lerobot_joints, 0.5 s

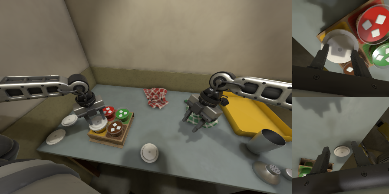R joints 91 25 -101 89 -71 76 -78, 422 -45 157, -23 20 -95, -66 -75 1, 48. L joints 44 91 -61 126 -100 76 -88, 302 373 119, 0 0 -100, 83 -56 0, 50. Torso joints 430. Base. Camera 118 33 531, 69 29 -66, 39 -92 0
{"right_j1.pos": 91.2, "right_j2.pos": 25.4, "right_j3.pos": -100.6, "right_j4.pos": 89.4, "right_j5.pos": -70.9, "right_j6.pos": 76.0, "right_j7.pos": -78.3, "right_grip.pos": 44, "left_j1.pos": 43.7, "left_j2.pos": 91.2, "left_j3.pos": -60.8, "left_j4.pos": 125.7, "left_j5.pos": -99.6, "left_j6.pos": 75.7, "left_j7.pos": -88.3, "left_grip.pos": 45, "t1.pos": 429.5, "forward.pos": 0.0, "left.pos": 0.0, "turn_left.pos": 0.0}

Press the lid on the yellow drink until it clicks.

{"right_j1.pos": 91.2, "right_j2.pos": 25.1, "right_j3.pos": -100.6, "right_j4.pos": 88.9, "right_j5.pos": -70.8, "right_j6.pos": 76.1, "right_j7.pos": -78.4, "right_grip.pos": 44, "left_j1.pos": 42.0, "left_j2.pos": 90.2, "left_j3.pos": -62.1, "left_j4.pos": 124.5, "left_j5.pos": -101.6, "left_j6.pos": 73.4, "left_j7.pos": -88.2, "left_grip.pos": 45, "t1.pos": 429.4, "forward.pos": 0.0, "left.pos": 0.0, "turn_left.pos": 0.0}
